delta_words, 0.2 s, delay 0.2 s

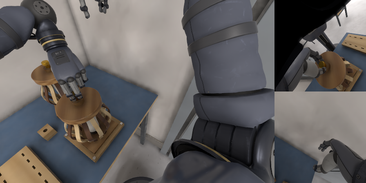R -149 118 497, 0 100 0, 54 0 84, 58, tips 15 10 125, 24 83 126, 6 84 126, -10 40 66, -22 39 59. L -203 289 260, 0 100 0, -57 0 82, 19, tips 19 -30 125, 24 -65 126, 5 -62 125, -10 -40 59, -22 -41 53. Base. Camera 571, 0 73 68, 100 0 0

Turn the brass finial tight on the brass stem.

R left 1 open 1t500499500i500500500m500501500l500500500 L left 1 cw 7 close 15t494486496i499509497m501505498r500498497l500499498
